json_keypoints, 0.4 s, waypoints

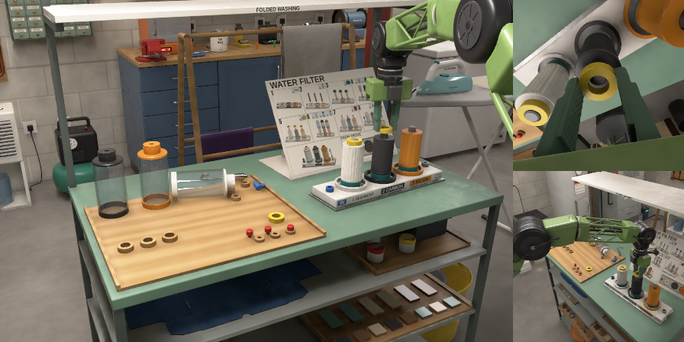R 1041 -256 170, 0 0 -100, -19 -98 0, 36. Base. Camera -56 568 592, 86 -35 -38, -38 -92 0
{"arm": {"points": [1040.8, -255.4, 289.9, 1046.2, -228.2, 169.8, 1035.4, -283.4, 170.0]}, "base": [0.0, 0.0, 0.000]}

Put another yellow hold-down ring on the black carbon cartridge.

{"arm": {"points": [1041.2, -255.6, 274.7, 1045.8, -232.8, 154.6, 1036.7, -279.4, 154.8]}, "base": [0.0, 0.1, 0.000]}
